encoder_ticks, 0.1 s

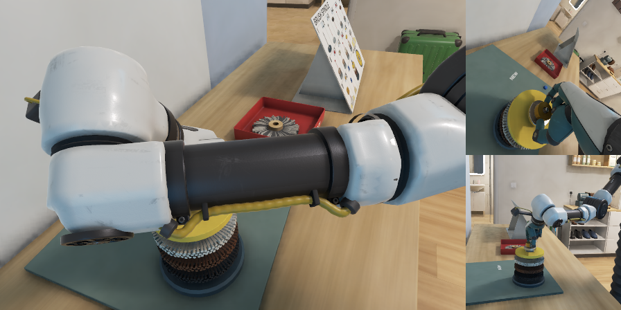R joints 47 7 46 -28 -111 114, 518 -400 952, 0 0 -100, -60 -80 0, 22, tips 17 21 107, 17 71 108, 6 45 62, -10 42 56, -22 42 51. Torso joints 435. Base. Camera 513 -91 1250, -15 -77 -62, -97 24 -6
2584,2132,2576,1725,781,3349,22,17,21,107,17,71,108,6,45,62,-10,42,56,-22,42,51,435,0,0,2048

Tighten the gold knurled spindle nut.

2542,2130,2649,1701,804,3252,29,14,16,107,16,77,107,6,44,66,-10,41,58,-22,41,54,435,0,0,2048
